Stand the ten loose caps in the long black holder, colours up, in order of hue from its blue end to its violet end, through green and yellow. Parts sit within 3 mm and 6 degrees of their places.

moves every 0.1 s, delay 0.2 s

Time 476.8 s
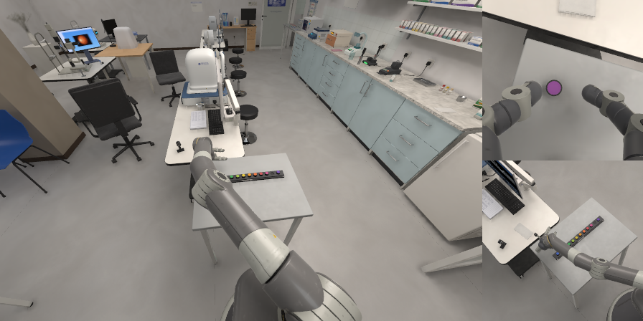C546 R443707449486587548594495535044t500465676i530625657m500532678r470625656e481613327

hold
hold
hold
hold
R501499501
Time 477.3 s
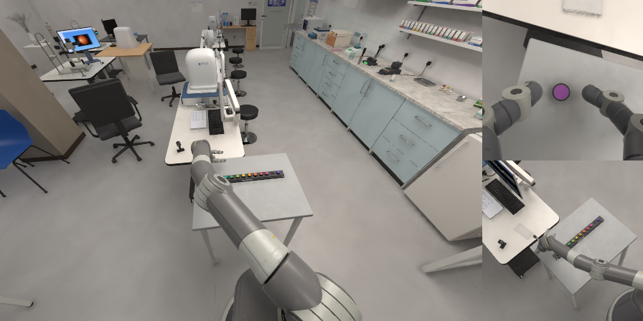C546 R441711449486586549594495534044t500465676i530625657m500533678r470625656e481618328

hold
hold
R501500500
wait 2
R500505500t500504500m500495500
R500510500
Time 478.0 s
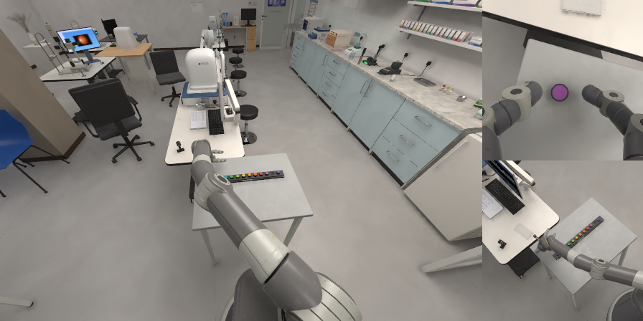C546 R442710450486586549594495534044t500465676i530625657m500533678r470625656e482618328

R501513500t500504500m500495500
R500511500t500504500m500495500
R500509500t500504500m500495500
R500506500t500504500m500495500
Rt500504500m500495500
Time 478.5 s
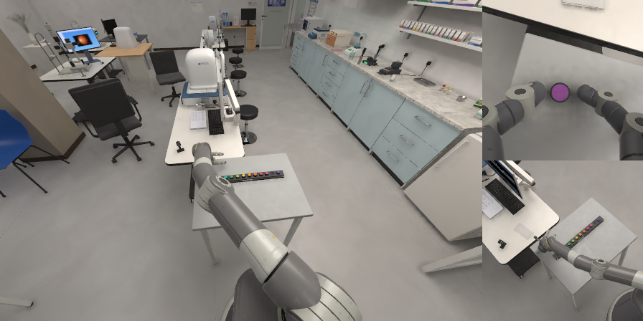C546 R442716450486586549594495534033t500470675i530625657m500526678r470625656e483622329

Rt500504500m500495500
Rt500504500m500495500
R500498500t500504500m500495500
R501489500t500501500m500498499r500499501
R504478499t500503499i500496504m500493497r500495504
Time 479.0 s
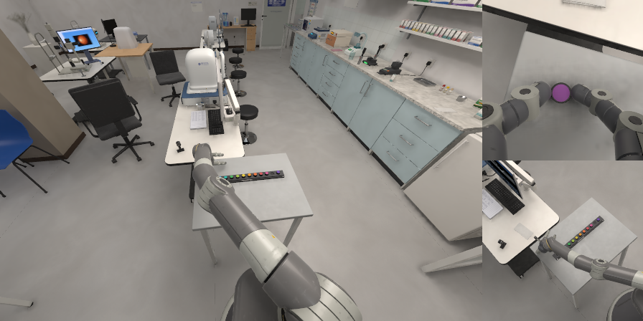C546 R442717450486586549594495534021t500475676i530625657m500520678r470625656e483623329

R517469497500502500500i500493506r500493506
R532469494500504500500t500505498i500493506m500492497r500493506e492458489
R543478492500508500500i500492506m500493498r500492506
R549490491499512500500i500492506r500492506
R552497491499515500500t500504499i500492506r500492506
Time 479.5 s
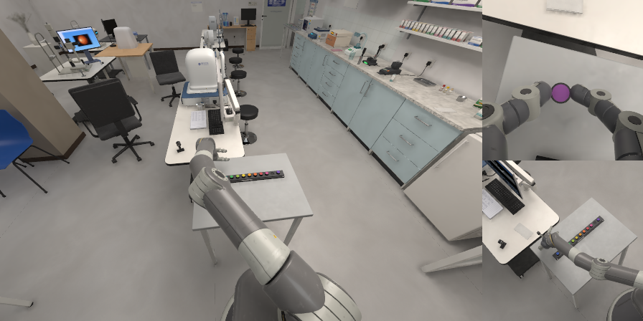C546 R452704448488586550595496530020t500476675i530618663m500518678r470618662e480608325

R552500491500517500500i500492505r500492505
R552500491500518499500r500492505
R552500491499518499500i500496502
R552500492499519499500i500495503r500494503
R553500492500519499500
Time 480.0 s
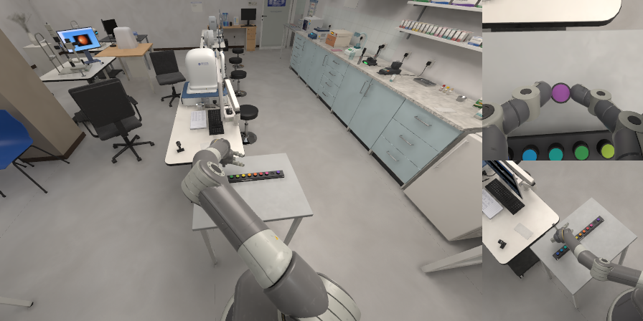C546 R481702443503586551600496501020t500476675i530606670m500518678r470606671e479597321

R552500491500518499500i500495502r500496502
R552500492500518499500e497509500
R553500492500518499500e498511502
R552500492500518499500e501510504
R552500491500518500500e503511507
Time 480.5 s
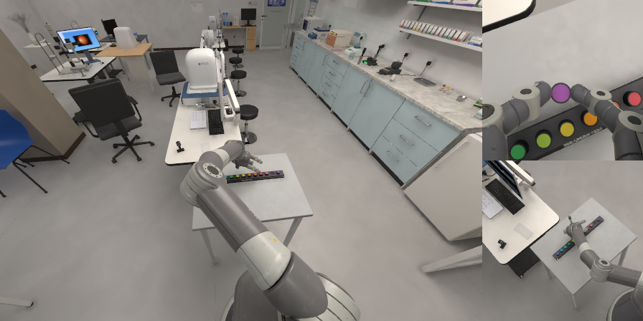C546 R510702439520586546594496467020t500476675i530600673m500518678r470600674e478597320

R552501491499518500500
R552501492499517499500
R551503492500516499500
R545509492500513500500
R536516494500510500500
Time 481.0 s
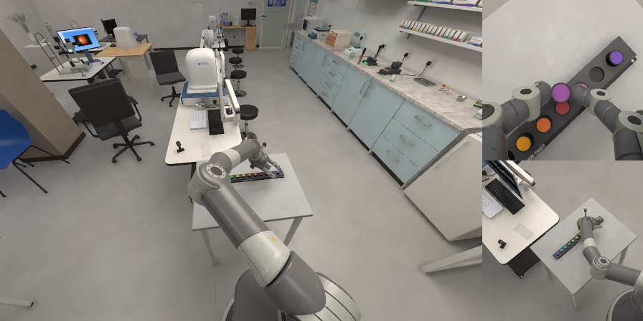C546 R539703434534586537578496437020t500476675i530600673m500518678r470600674e480603324

R522518497500505499500
R510516499500502499500
R502509499
hold
hold
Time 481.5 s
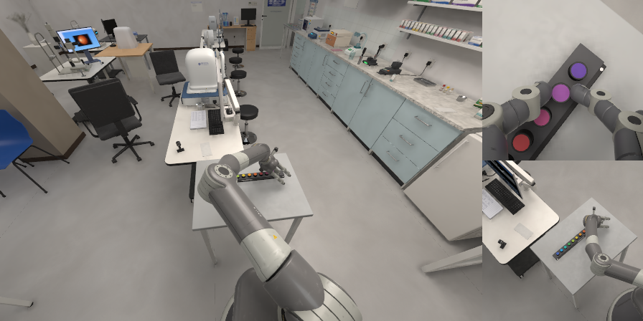C546 R553711432539586532569496428020t500476675i530600673m500518678r470600674e485609330

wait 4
R499500500
hold
hold
hold
R501502500
R500504500
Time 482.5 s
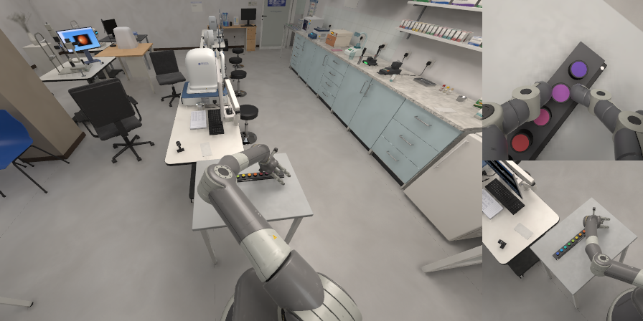C546 R552711432539586532569496428020t500476675i530600673m500518678r470600674e485610330

R500505500
R500505500
hold
R501501500
hold
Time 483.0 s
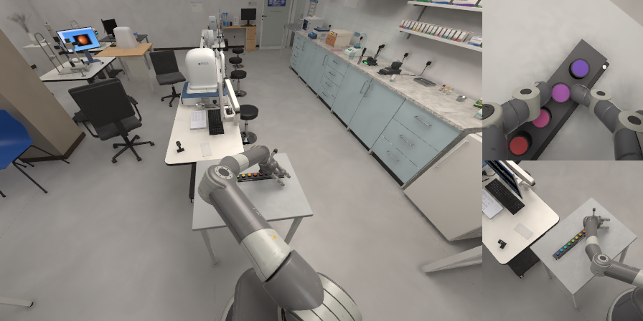C546 R552713432539586532569496428020t500476675i530600673m500518678r470600674e485611330

hold
R500501500m500495498
Rt500501500m500498500
R500501500t500499500m500501500
Rt500498500m500502500
R500500500t500496500m500503500
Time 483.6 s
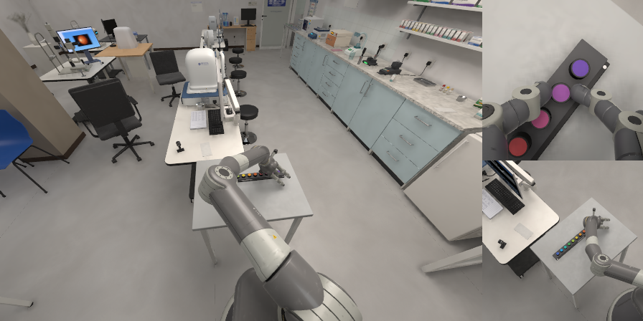C546 R553714432539586532569496428021t500475676i530600673m500519678r470600674e485612330

R500497500t500495500m500504499
R499488500t500485500i500512493m500513499r500512493
R499476499t500480500i500515491m500521500r500516490
R496462499t500475500i500515491m500526500r500518488
R492453499t500475500i500511492m500526500r500514490
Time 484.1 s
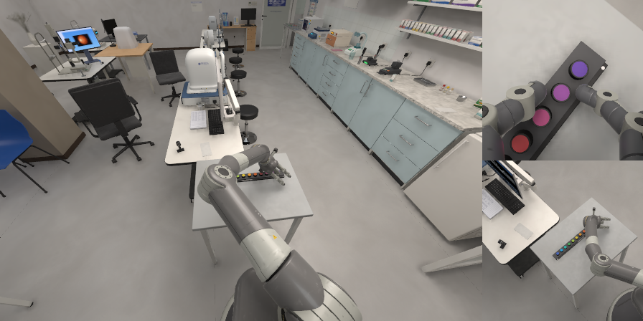C546 R552710432539586532569496428039t500466676i530606670m500529678r470606671e485610330

R488449499t500484500i500510493r500509493
R485449498t500491500i500507494r500505496
R480450498
R476453498i500502498r500502498e490484484
R475458498e490488485
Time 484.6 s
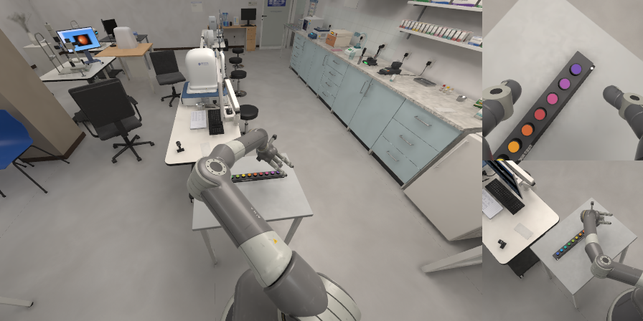C546 R546684431539586533569496428094t500440676i530623658m500558678r470623659e481596323

R477464498
R482474498r500503497
R487485499
R494493500
R498498500
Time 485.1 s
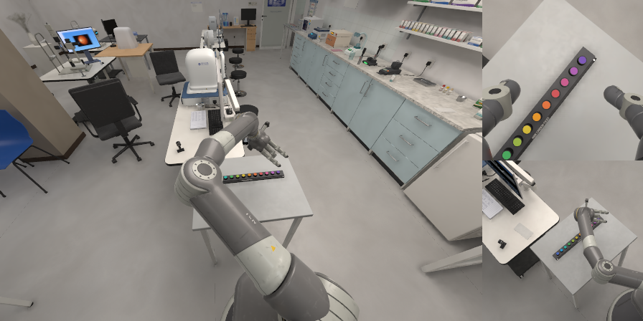C546 R535665430539586532569496428095t500440676i530624657m500558678r470622659e477588315

hold
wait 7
R500499500
hold
hold
hold
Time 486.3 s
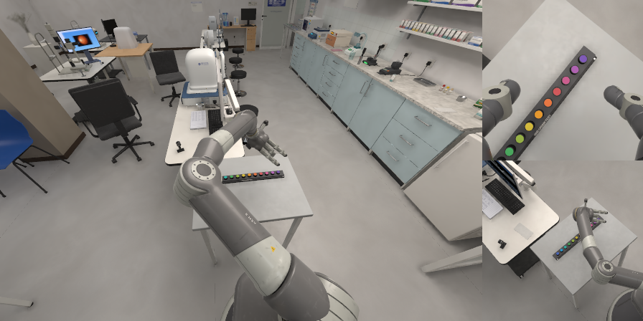C546 R533664429539586532569496428095t500440676i530624657m500558678r470622659e476588314

hold
hold
hold
hold
hold
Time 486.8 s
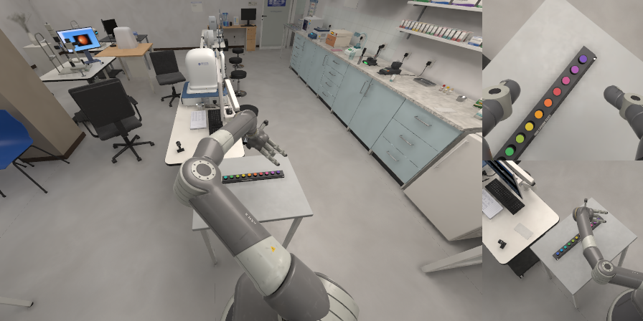C546 R533663429539586532569496428095t500440676i530624657m500558678r470622659e476588314

done
